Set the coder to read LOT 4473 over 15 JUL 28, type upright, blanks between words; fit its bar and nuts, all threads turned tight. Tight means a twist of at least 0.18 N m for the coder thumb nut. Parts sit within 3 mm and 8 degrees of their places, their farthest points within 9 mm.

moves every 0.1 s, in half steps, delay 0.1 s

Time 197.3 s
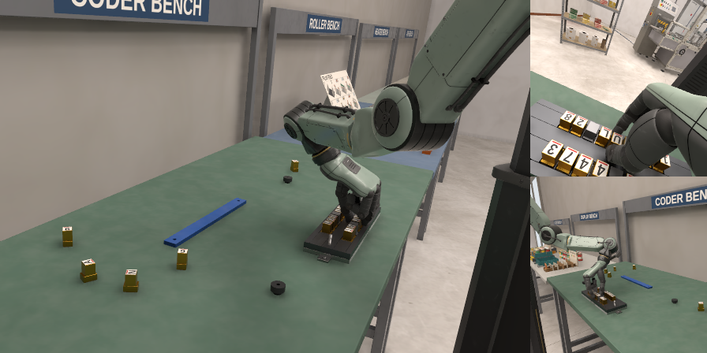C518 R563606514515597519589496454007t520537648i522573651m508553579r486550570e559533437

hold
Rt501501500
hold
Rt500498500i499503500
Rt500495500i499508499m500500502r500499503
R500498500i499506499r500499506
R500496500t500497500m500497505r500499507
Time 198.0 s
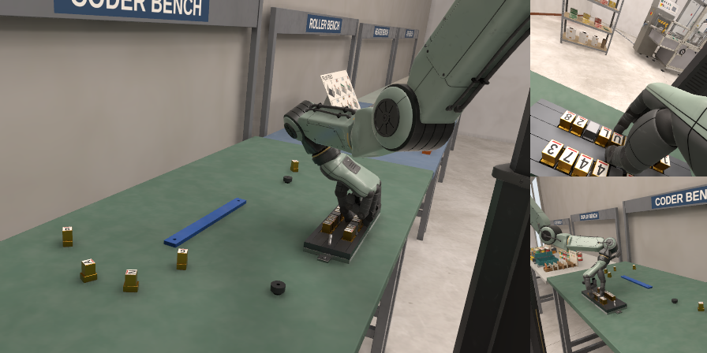C518 R563606513514597519589496454012t520534649i521579650m509553580r487550571e559533436

R500492500m500497505r500499506
R500486500i500499500m500498505r500499504
R501478497
R501472497m499501502
R500468500m499501502r500500501
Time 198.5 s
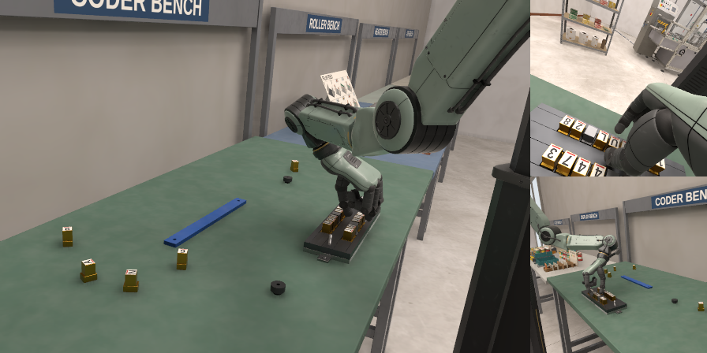C518 R563602513514597519589496455013t520533649i520580650m508550586r487548579e560534435

R501464502
R500472500m500501502
R500488500
Rm500501501
Rm500501501
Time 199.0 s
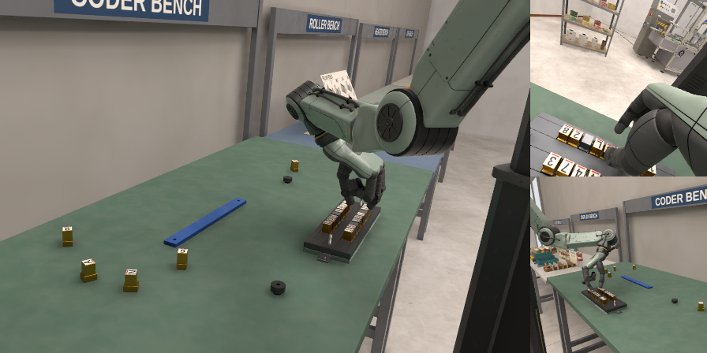C518 R563596513514597519589496455014t520533649i520580650m508551589r487548580e560535434

Rm500501501
Rt500499501i500502501
Rt499489502i499513502
Rt499474502i498526502
Rt500463499i499538498
Rt501467497
Rt501479496i501518496
